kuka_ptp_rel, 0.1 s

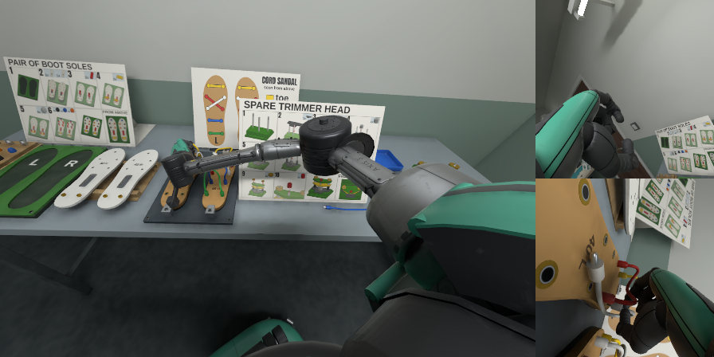R joints 87 22 -102 83 12 -73 34, 667 -107 59, 49 -70 -53, 84 54 6, 0, tips 17 39 107, 19 53 108, 7 45 63, -11 44 55, -22 42 51. L joints 100 46 -26 115 44 -96 36, 474 231 586, 76 0 -65, -65 0 -76, 15, tips 17 -25 107, 17 -68 108, 7 -43 75, -10 -40 66, -21 -39 60. Torso joints 249. Base. Head -30 38. Camera 125 -44 455, 60 -40 -70, -50 -86 6

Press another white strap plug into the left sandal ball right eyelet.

R: PTP_REL {A1 0.01, A2 0.02, A3 0.01, A4 0.17, A5 -0.02, A6 -0.15, A7 0.02}
L: GRIP(15.3)
